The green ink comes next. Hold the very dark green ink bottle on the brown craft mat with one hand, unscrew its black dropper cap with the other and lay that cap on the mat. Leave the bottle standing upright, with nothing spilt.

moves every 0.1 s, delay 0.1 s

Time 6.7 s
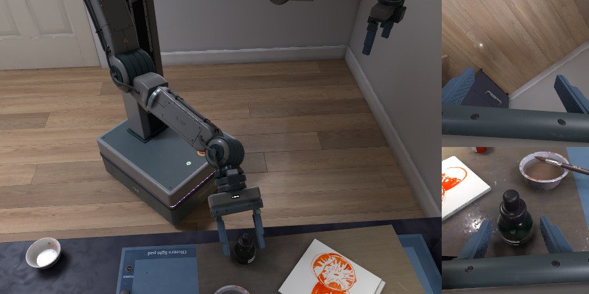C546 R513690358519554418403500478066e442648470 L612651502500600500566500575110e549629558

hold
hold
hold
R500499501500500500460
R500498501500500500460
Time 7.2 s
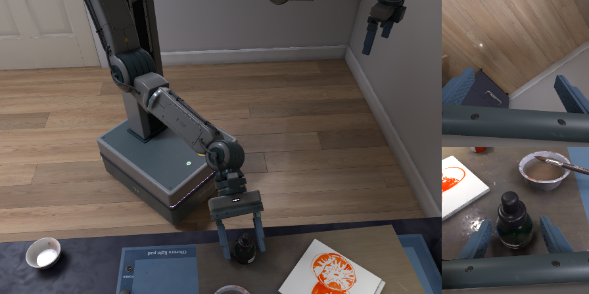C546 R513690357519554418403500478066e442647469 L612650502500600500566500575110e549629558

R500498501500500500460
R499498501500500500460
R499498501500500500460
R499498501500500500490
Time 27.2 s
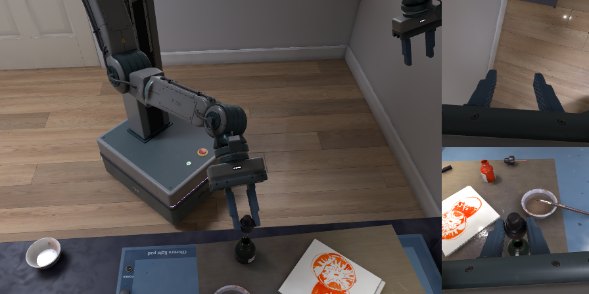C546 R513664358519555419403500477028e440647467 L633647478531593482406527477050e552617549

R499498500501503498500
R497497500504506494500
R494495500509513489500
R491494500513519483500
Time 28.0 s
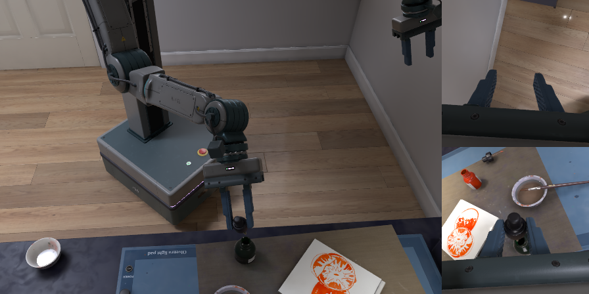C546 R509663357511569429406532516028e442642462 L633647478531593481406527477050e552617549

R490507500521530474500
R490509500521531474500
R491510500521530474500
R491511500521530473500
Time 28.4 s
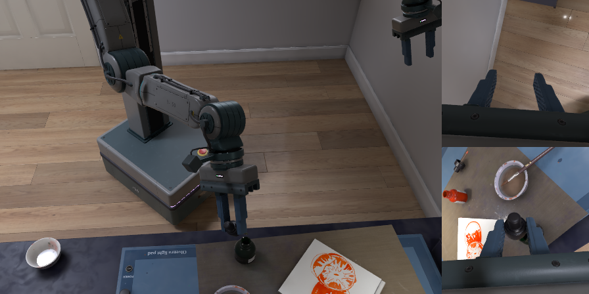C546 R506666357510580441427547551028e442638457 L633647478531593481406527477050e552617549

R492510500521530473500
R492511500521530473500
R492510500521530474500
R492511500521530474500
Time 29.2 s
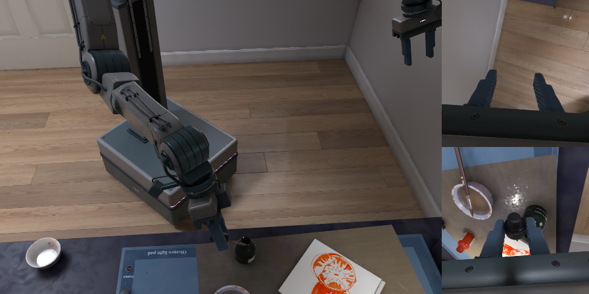C546 R501674356533589469509529595028e432633448 L633647478531593482406527477050e552617549

R493515500518526478500
R494520500514521482500
R496526501509514488500
R498530501505507493500
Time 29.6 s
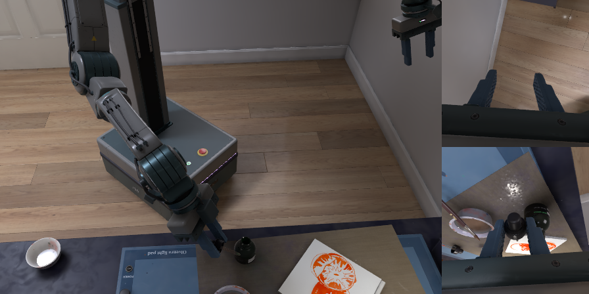C546 R499682355548584475542503591028e425634447 L633647478531593482406527477050e552617549

R499528502502503497500
R500522501
R500512501
hold
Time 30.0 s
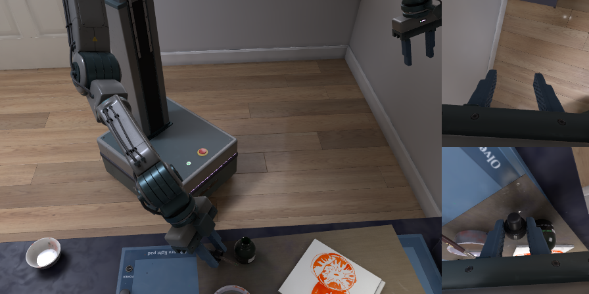C546 R498690355549583476544500590028e426634447 L633647478531593482406527477050e552617549

R499500502
hold
hold
hold
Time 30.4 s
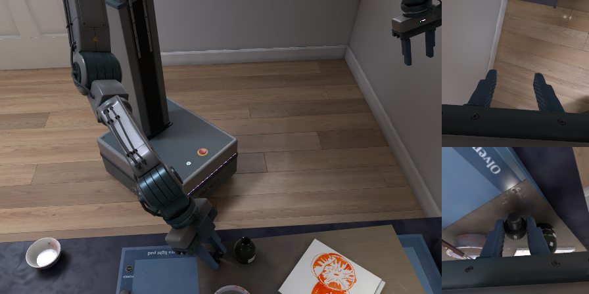C546 R498691355549583475545500590028e426634447 L633647478531593482406527477050e552617549

hold
hold
R500497501
hold
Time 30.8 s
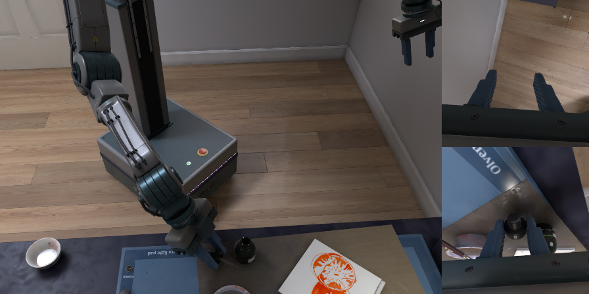C546 R498691355549583475544500590028e426634447 L633647478531593482406527477050e552617549

hold
R500499502
R500501502
R500504502
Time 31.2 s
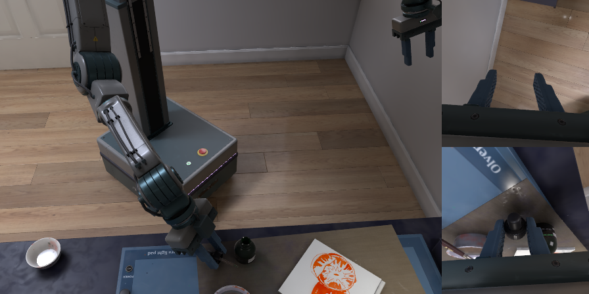C546 R498691355549583475544500590028e426634447 L633647478531593482406527477050e552617549

R500505502
R500505502
R500498501
hold
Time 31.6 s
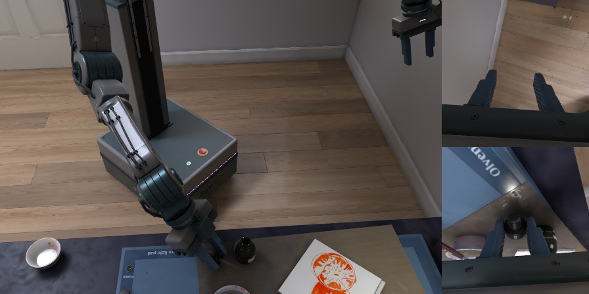C546 R498692355550583475544500590028e427634447 L633647478531593481406527477050e552617549

R500498501
hold
hold
hold
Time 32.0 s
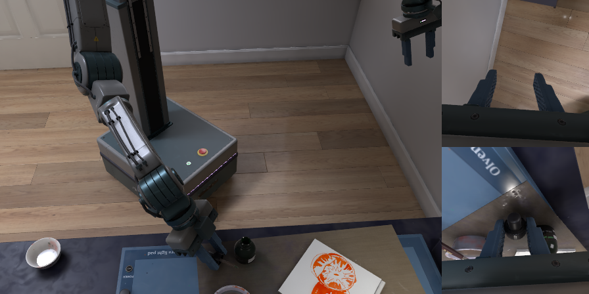C546 R498692355549583475545500590028e427634447 L633647478531593482406527477050e552617549

R499498502500500500518
R500498501
hold
hold
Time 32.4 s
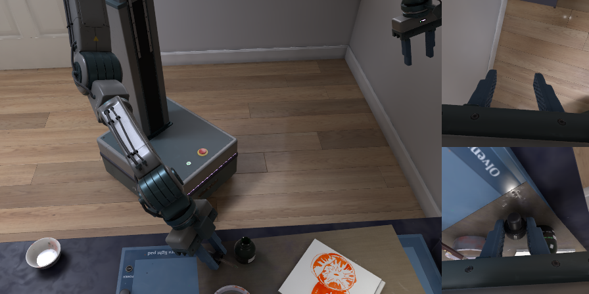C546 R498692355549584476545500590037e427634447 L633647478531593482406527477050e552617549

hold
hold
hold
R499495502
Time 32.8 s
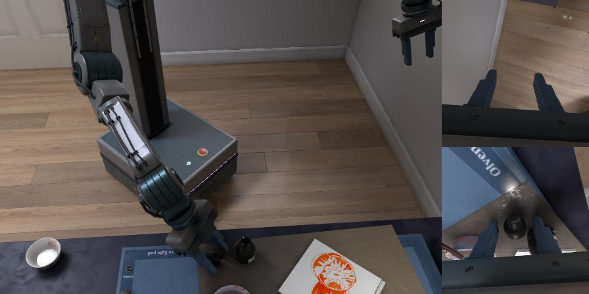C546 R498692355549584476544500590046e427634447 L633647478531593482406527477050e552617549

R498490503
R496481503
R495471504500500500507
R491460505
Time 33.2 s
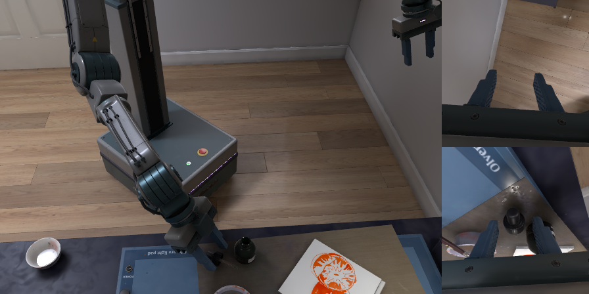C546 R498689356549584476545500590046e425635447 L633647478531593482406527477050e552617549

R487451507500500500512
R484449509
R483451510
R486460509
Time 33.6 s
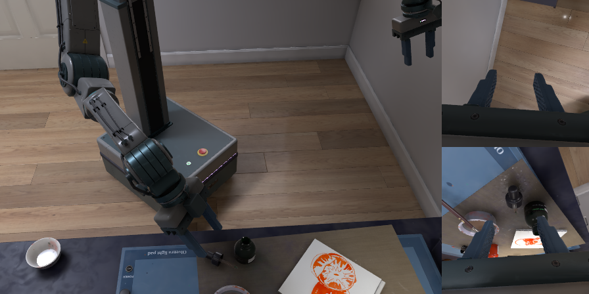C546 R493672358549584475545500589058e416635447 L633647478531593482406527477050e552617549

R490471507
R495482504
R497490502500500500503
hold
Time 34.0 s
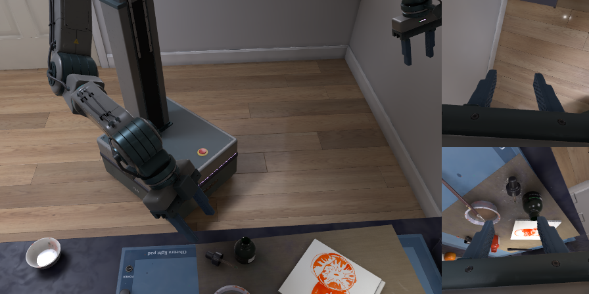C546 R491665359549584476545500590058e412635446 L633647478531593482406527477050e552617549

hold
hold
hold
hold
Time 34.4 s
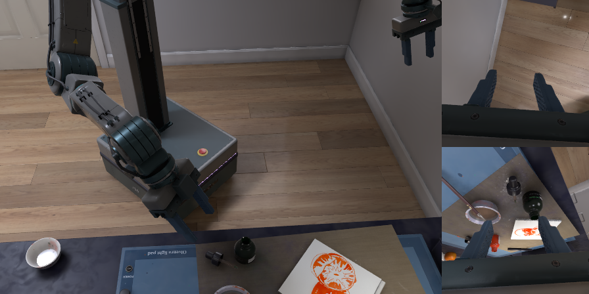C546 R490664359549584476545500589061e412635446 L633647478531593482406527477050e552617549

hold
hold
hold
hold
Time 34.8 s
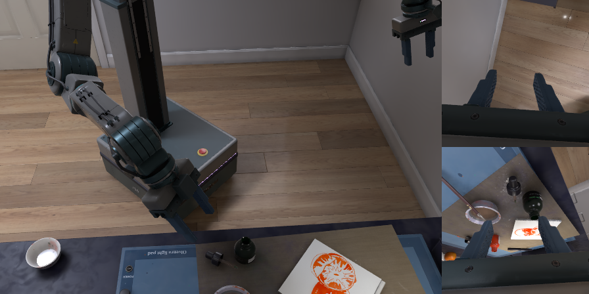C546 R490664359549584476545500590061e412635446 L633647478531593482406527477050e552617549

hold
hold
hold
hold
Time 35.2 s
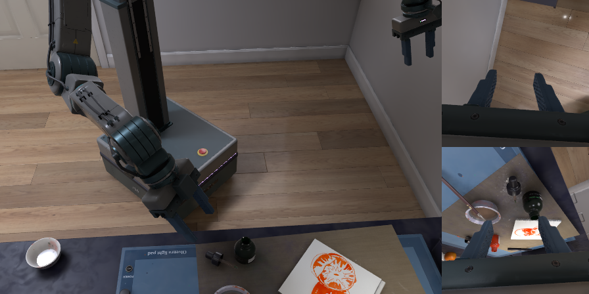C546 R490664359549584476545500590061e412635446 L633647478531593482406527477050e552617549

hold
hold
hold
hold
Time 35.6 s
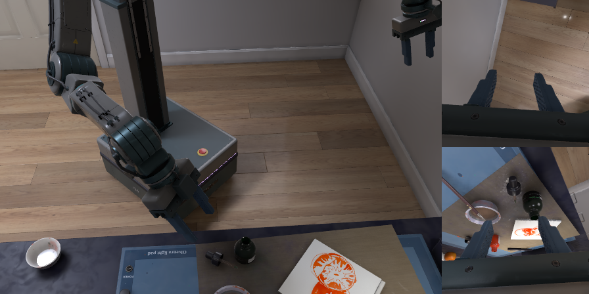C546 R490664359549584476545500590061e412635446 L633647478531593482406527477050e552617549

hold
hold
hold
hold
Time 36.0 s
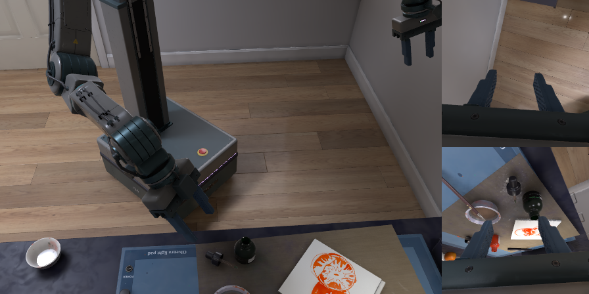C546 R490664359549584476545500590061e412635446 L633647478531593482406527477050e552617549

done
